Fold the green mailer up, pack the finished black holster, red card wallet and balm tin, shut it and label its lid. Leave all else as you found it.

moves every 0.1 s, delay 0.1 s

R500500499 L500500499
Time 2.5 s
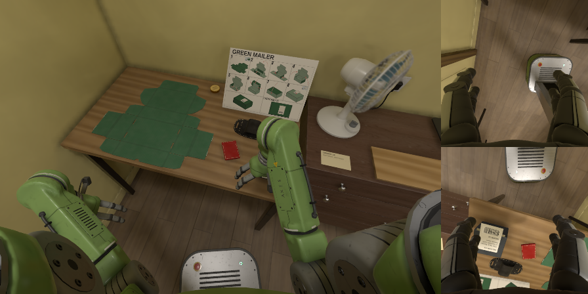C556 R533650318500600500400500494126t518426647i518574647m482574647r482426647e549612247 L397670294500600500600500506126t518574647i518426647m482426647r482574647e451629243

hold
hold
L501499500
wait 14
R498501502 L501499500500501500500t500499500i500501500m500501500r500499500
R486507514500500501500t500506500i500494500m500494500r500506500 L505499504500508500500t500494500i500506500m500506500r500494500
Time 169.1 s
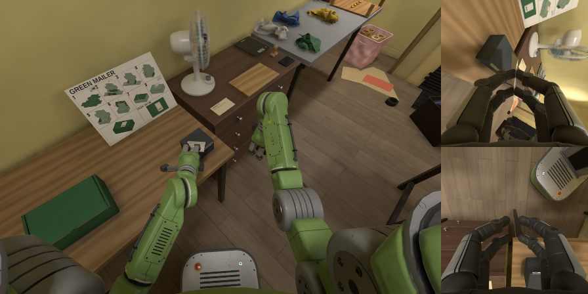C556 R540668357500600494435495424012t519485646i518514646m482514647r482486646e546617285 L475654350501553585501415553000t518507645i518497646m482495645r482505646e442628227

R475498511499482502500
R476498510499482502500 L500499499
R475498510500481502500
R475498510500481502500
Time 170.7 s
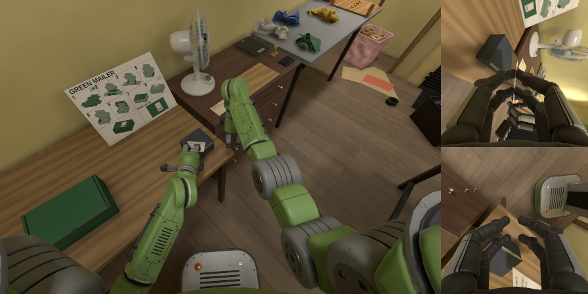C556 R513667369500599489499489401012t519485646i518514646m482514647r482486646e534607302 L475654350501553585501415553000t518507645i518497646m482495646r482505646e442628227

R501500499
hold
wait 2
B500501503
B501504511
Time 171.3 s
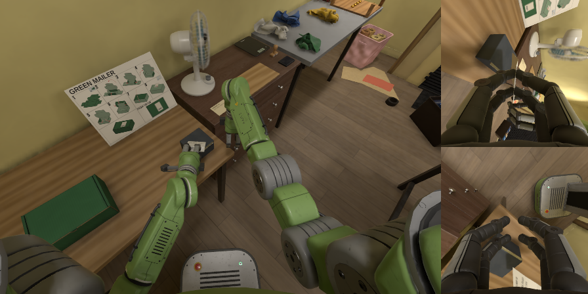C556 R514667369500599490499490401012t519485646i518514646m482514647r482486646e534607302 L476654350501553585501415553000t518507645i518497646m482495646r482505646e442628227

B502509523
B503513536
B503517547
L497500499 B504520556
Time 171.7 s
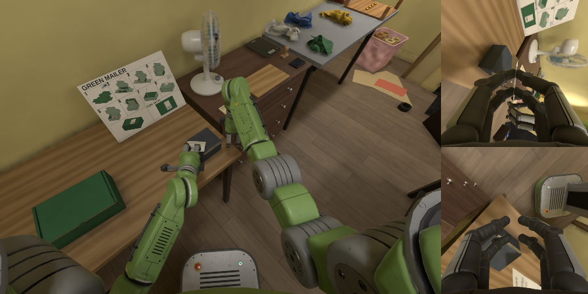C556 R513667370500599490499490401012t519485646i518514646m482514647r482486646e533607302 L475654350501553585501415553000t518507645i518497646m482495646r482505646e441628227

B505523564
B505526571
B505527576
B504528578
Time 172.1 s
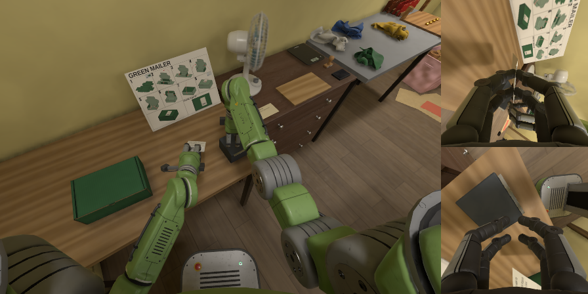C556 R513667369500599489499489401012t519485646i518514646m482514647r482486646e534607301 L476654350501553585501415553000t518507645i518497646m482495646r482505646e442628227

B504528579
B505527576
B505526573
B504524567
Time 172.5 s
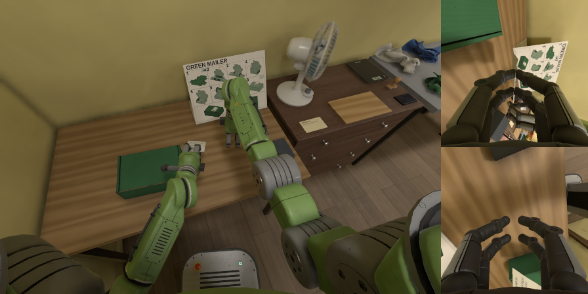C556 R514667369500599489499489401012t519485646i518514646m482514647r482486646e535607301 L476654350501553585500415553000t518507645i518497646m482495646r482505646e443628227

B504521560
B504517550
B503514539
B502510528
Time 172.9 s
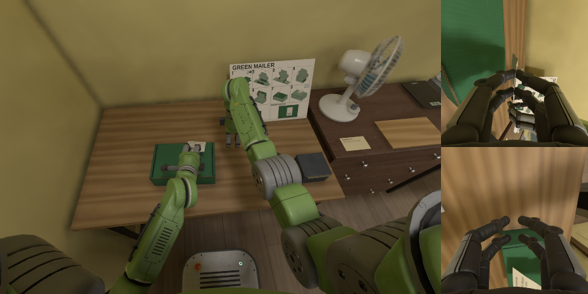C556 R514667369501599489499489401012t519485646i518514646m482514647r482486646e535607301 L476654350501553585500415553000t518507645i518497646m482495646r482505646e443628227

B501506516
hold
hold
hold
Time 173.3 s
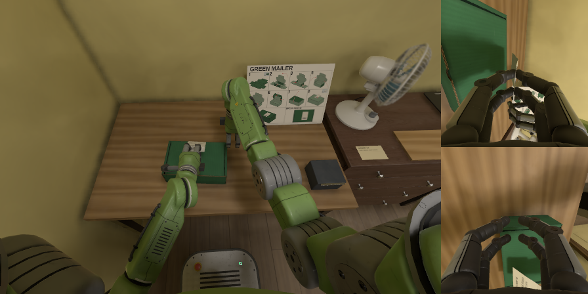C556 R514667369500599489498489401012t519485646i518514646m482514647r482486646e535607301 L476654350501553585500415553000t518507645i518497646m482495646r482505646e443628227

hold
hold
hold
L503511498500501500500t500480489i500532478m500530482r500466476
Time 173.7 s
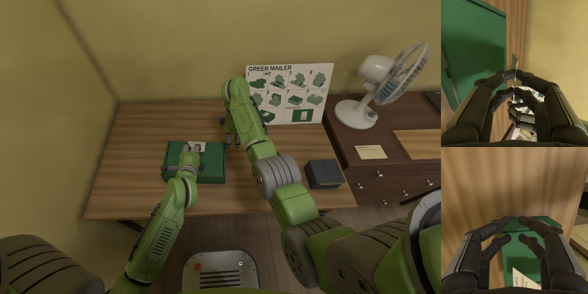C556 R513667369500599489499489401012t519485646i518514646m482514647r482486646e534607302 L476654350501553585501415553000t518507645i518497646m482495646r482505646e442628227

L506523498500502500500t500485493i500525484m500523488r500473483
L507526497499502500500t500489495i500521488m500518491r500477487
R498500499 L506522497498502500500t500491496i500517490m500515493r500480489
R483501497 L503518495496501500500t500492496i500514492m500513494r500483490
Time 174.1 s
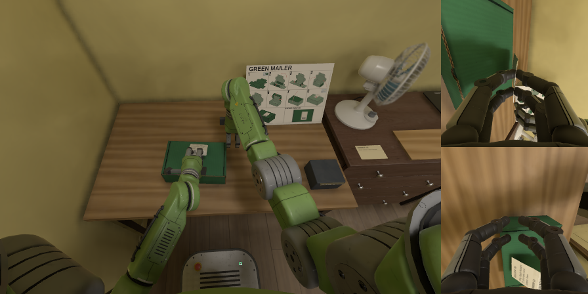C556 R514667369500599490499490401012t519485646i518514646m482514647r482486646e534607302 L478661349503554584502416554000t518507646i518497646m482494646r482505646e442630227

R467501495500501500500 L500515494494500500500t500493497i500512493m500511495r500485492
R458501495 L500513495492500500500t500494497i500511494m500510496r500486493
R458503495500502500500 L500512496491500500500t500495498i500510495m500509497r500487494
R460504495 L500513497491500501500m500508497r500488494
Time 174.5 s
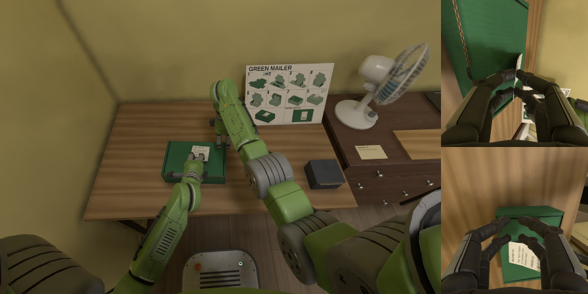C556 R502668368500599489498489401012t519485646i518514646m482514647r482486646e529607303 L478669348503560580502420560000t518508646i518496646m482493646r482505646e443630228

R463506495 L500512498491500501500t500496498i500509496
R468509496 L501508498494500500500r500489494
R472511496 Li500508496m500508497
R479512497501501501500
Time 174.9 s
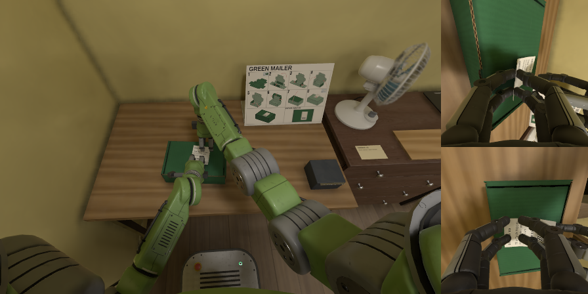C556 R486671367501599489496489401012t519485646i518514646m482514647r482486646e521606305 L478674347503569572503428569000t518508646i518496646m482493647r482505646e445630231

R487512497 Lm500507497r500489495
R495512498
R499511499 Li500507497
R501512499
